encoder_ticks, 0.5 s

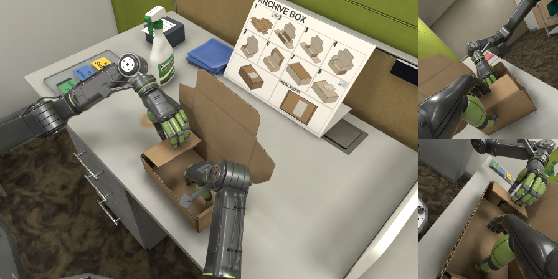R joints 70 20 -62 76 90 -76 -41, 517 0 16, 1 1 -100, 0 100 1, 80, tips 15 -2 124, 21 94 125, 4 92 124, -13 95 122, -28 95 107. L joints 55 36 -30 81 104 -85 -54, 519 152 87, 3 -39 -92, -9 92 -39, 54, tips 15 -13 124, 21 -81 125, 4 -83 125, -13 -82 122, -27 -83 109. Torso joints 230. Base. Camera 273 -398 781, 37 54 -76, 83 -56 1
2848,2270,1341,2912,3076,1183,1579,80,15,-2,124,21,94,125,4,92,124,-13,95,122,-28,95,107,2671,2460,1712,2969,3230,1083,1439,54,15,-13,124,21,-81,125,4,-83,125,-13,-82,122,-27,-83,109,230,0,0,2048

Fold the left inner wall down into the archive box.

2837,2267,1328,2902,3066,1185,1573,79,15,0,124,21,92,126,4,94,125,-13,95,122,-27,95,107,2731,2452,1618,2975,3141,1055,1488,17,17,-40,119,20,-65,123,4,-74,124,-13,-75,122,-27,-77,109,231,0,0,2048
